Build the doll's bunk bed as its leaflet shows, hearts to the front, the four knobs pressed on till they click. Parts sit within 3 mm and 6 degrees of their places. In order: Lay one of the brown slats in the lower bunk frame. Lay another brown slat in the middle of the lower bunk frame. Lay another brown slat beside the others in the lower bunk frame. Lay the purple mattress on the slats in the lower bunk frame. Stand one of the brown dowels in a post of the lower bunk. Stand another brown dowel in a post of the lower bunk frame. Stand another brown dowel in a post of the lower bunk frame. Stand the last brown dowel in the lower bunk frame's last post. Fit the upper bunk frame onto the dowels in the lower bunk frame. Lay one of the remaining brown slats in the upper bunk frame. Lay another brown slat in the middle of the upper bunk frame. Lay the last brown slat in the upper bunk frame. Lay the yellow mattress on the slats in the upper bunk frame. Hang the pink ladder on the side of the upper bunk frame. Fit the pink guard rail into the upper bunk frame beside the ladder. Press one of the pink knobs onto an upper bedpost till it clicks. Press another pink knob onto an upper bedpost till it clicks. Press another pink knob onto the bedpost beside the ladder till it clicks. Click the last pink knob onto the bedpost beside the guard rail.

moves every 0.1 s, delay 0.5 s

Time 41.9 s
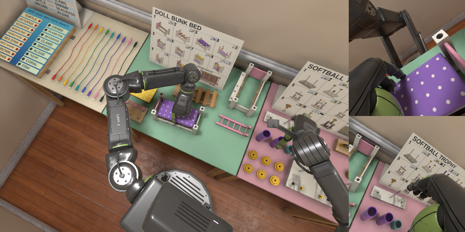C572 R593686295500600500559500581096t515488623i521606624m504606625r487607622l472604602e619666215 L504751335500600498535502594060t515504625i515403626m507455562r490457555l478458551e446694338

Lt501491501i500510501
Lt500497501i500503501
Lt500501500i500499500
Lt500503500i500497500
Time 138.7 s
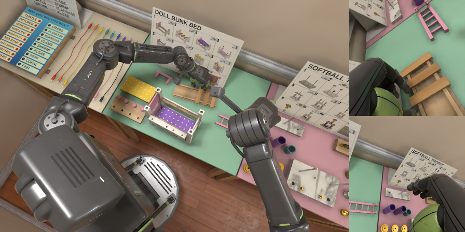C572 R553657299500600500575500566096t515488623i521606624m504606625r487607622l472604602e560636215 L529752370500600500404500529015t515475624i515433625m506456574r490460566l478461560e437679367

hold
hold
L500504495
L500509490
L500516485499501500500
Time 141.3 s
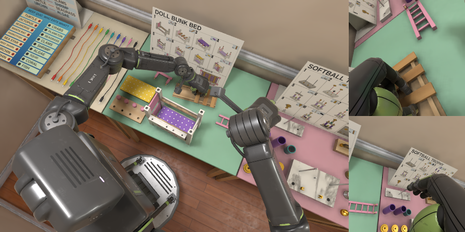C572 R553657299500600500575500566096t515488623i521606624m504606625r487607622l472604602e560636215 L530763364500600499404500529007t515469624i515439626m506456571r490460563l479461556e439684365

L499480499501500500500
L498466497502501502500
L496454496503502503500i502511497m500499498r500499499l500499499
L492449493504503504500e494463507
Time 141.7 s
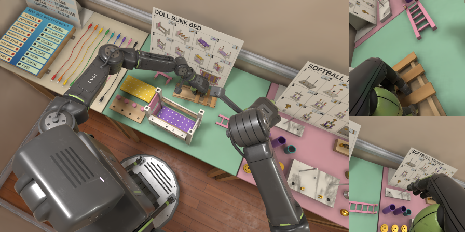C572 R553657299500600500575500566096t515488623i521606624m504606625r487607622l472604602e560636215 L530762364500600499404500529007t515470624i516440625m506456567r490459559l479460553e439684365

L487449488505504505500
L480451483506504505500t501488497m500500499r500498499
L474456479506504506500
L468464475505504507500
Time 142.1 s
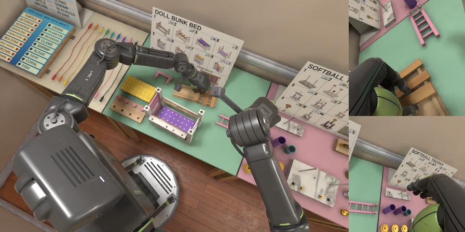C572 R553657299500600500575500566096t515488623i521606624m504606625r487607622l472604602e560636215 L529749363498600502405498531007t515470624i516440626m506456564r490459557l478459552e437675368

L463471471505505507500e480473501
L460479468505505506500e481478500
L458484467505504506500e482482499
L458489467505503506500
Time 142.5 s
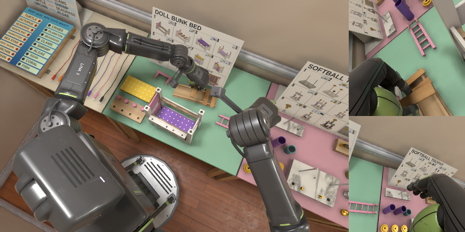C572 R553657299500600500575500566096t515488623i521606624m504606625r487607622l472604602e560636215 L521728357491599511407488535007t515469624i516439626m506455563r490457556l478459551e431659370

L460492468504503506500
L466499474503503505500
L475505480502502504500
L484511487501501503500
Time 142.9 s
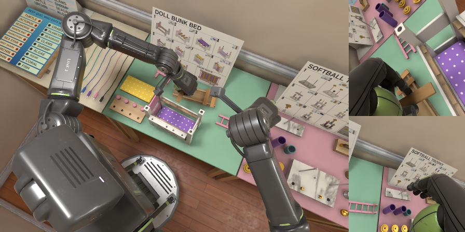C572 R553657299500600500575500566096t515488623i521606624m504606625r487607622l472604602e560636215 L503718344484597520411477540007t515469624i516439626m506455563r490457556l478459551e421649370

L492514493e504502500
L497509496e503501500
hold
L499499499t502489497
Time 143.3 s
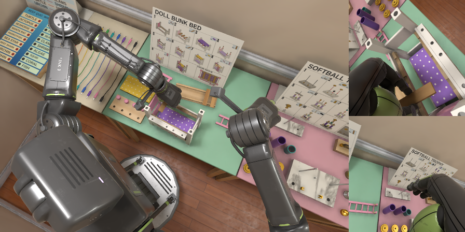C572 R553657299500600500575500566096t515488623i521606624m504606625r487607622l472604602e560636215 L489717333479594527414469542007t515469624i516439626m506455563r490457556l478459551e416647370

hold
hold
L500501500
L500504500500499500500
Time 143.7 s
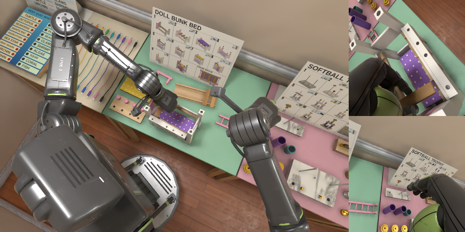C572 R553658299500600500575500566096t515488623i521606624m504606625r487607622l472604602e560636215 L487722332478594527415468542007t515469624i516439626m506455563r490457556l478459551e417647370

L500505500500499499500
L500505500501499499500
L500505500
L500505499
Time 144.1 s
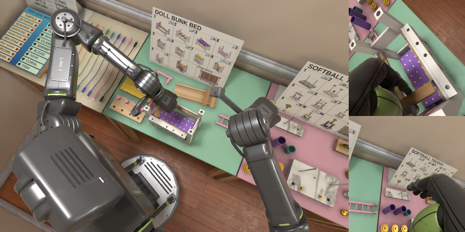C572 R553657299500600500575500566096t515488623i521606624m504606625r487607622l472604602e560636215 L487722332478594527415468542007t516469624i516439626m506455563r490457556l478459551e417648370

L500504499
L499504498
L498504497
L498504498498500501500
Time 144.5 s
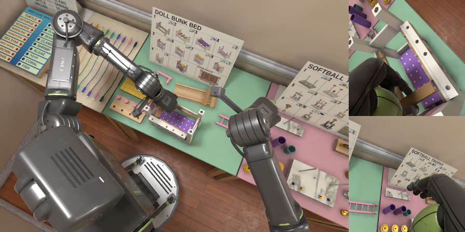C572 R553657299500600500575500566096t515488623i521606624m504606625r487607622l472604602e560636215 L487724332478594527414468540007t516469624i516439626m506455563r490457556l478459551e417649371

L499504499496500502500
L499504500495500502500
L500504500495500503500
L500504500495500503500
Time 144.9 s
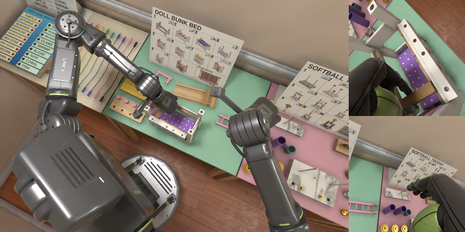C572 R553657299500600500575500566096t515488623i521606624m504606625r487607622l472604602e560636215 L487727332478594527414468540007t516469624i516439626m506455563r490457556l478459551e418650371

L500504500495500503500
L501502500496500502500
L503500498498500500500
L501499498499500498500
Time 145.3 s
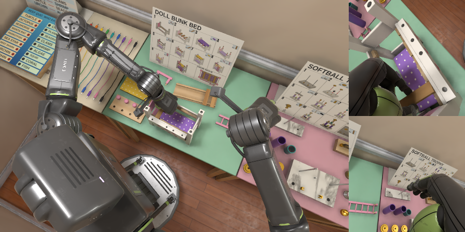C572 R553657299500600500575500566096t515488623i521606624m504606625r487607622l472604602e560636215 L487729332474594521415468542007t516469624i516439626m506455563r490457556l478459551e418652371

L499499499498500495500
hold
hold
hold
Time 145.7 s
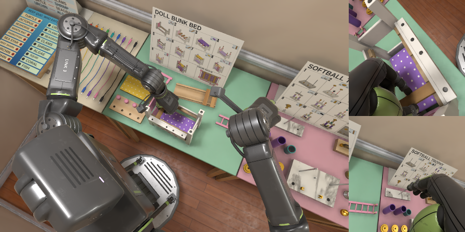C572 R553657299500600500575500566096t515488623i521606624m504606625r487607622l472604602e560636215 L487730332472595515416468544007t516469624i516439626m506455563r490457556l478459551e419653371

hold
hold
Lt502490497i501509497
Lt500496499i500504499
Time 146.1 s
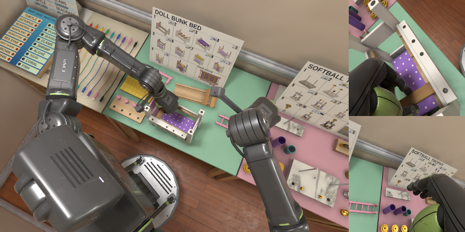C572 R553657299500600500575500566096t515488623i521606624m504606625r487607622l472604602e560636215 L487730331476596513415473545007t516470624i516440626m506455563r490457556l478459551e416654371

Lt500501500i500499500
Lt500503500i500497500
Lt500504500i500495500
Lt500505500i500493500m500501504r500502504l500500502
Lt499502500i499495500l500501503
Lm500501508r500502507l501502506
Li499500500m500500505r500500504
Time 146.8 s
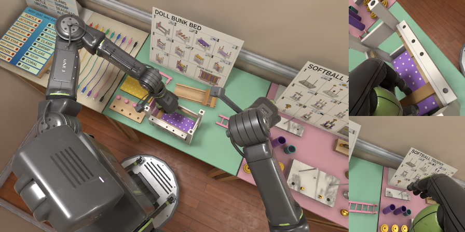C572 R553657299500600500575500566096t515488623i521606624m504606625r487607622l472604602e560636215 L487730331476596513415472545010t516471625i516438626m506455563r490457556l478459551e416654371

Lt500499500m500499504r500500504l500500503
Li500501499m500500502l500500502
Lm500500502r500500502l500500502
Lm500500502
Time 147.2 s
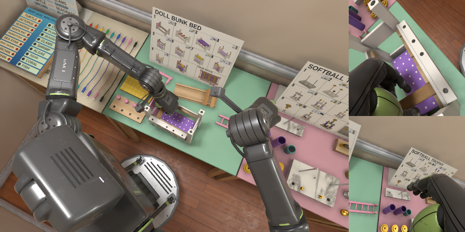C572 R553657299500600500575500566096t515488623i521606624m504606625r487607622l472604602e560636215 L488730331476596513415472545016t515475624i515432626m506456566r490459559l478459553e416654371

Lm500500502r500501501
L501492499r500501501
L504484499499499499500e503490498
L510478502e502488499
L515477507499499498500
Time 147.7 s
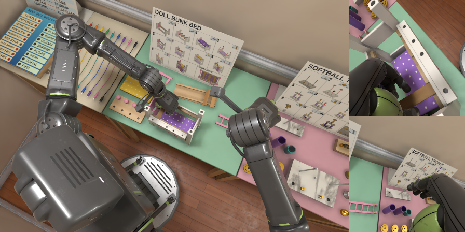C572 R553657299500600500575500566096t515488623i521606624m504606625r487607622l472604602e560636215 L488730331476596513415472545015t515474624i515432625m507456572r490459565l478461559e416654371

L524482514499498497500m500500501
L533488523499497496500
L539496528499497496500
L541502531498496495500e522508499
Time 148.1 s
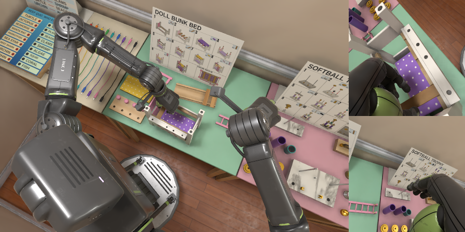C572 R553657299500600500575500566096t515488623i521606624m504606625r487607622l472604602e560636215 L490725332477596512414474544015t515474624i515432625m507456574r490460566l478460559e417651371

L542506532498496494500e524510498
L542509532498496493500e526513497
L540515530498496494500
L538520530498496494500
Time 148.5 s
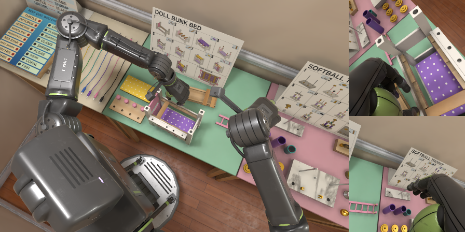C572 R553657299500600500575500566096t515488623i521606624m504606625r487607622l472604602e560636215 L504720341481598510412479542015t515474624i515432625m507457574r490460566l478460559e422651371

L535528527498496494500
L530535524498496494500
L522541518499496494500
L514543512499497495500e516532490
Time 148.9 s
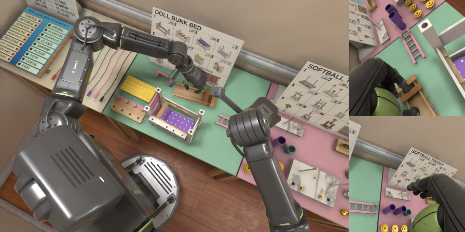C572 R553657299500600500575500566096t515488623i521606624m504606625r487607622l472604602e560636215 L523724355489599505408488537015t515474624i515432625m507457574r490460566l478460559e434657369

L507537506499498496500e512526491
L503527502500498497500
L500513500
L499505499
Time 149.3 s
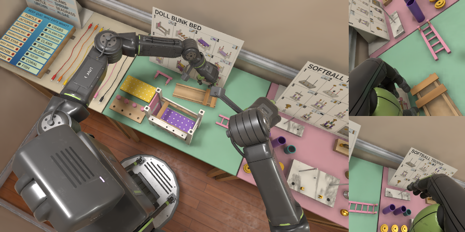C572 R553657299500600500575500566096t515488623i521606624m504606625r487607622l472604602e560636215 L537739366496600500405496532015t515474624i515432625m507457574r490460566l478460559e444671365

hold
L499499499
hold
L499502496
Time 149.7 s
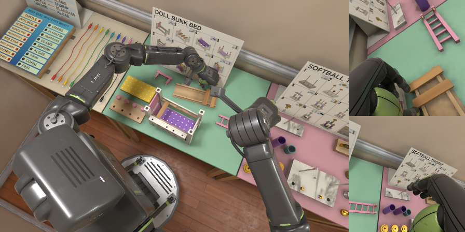C572 R553657299500600500575500566096t515488623i521606624m504606625r487607622l472604602e560636215 L540751367500600499404500529015t515474624i515432625m507457574r490460566l478460559e447680363

L498508491
L498515486
L498519483
L498519487
L499515494
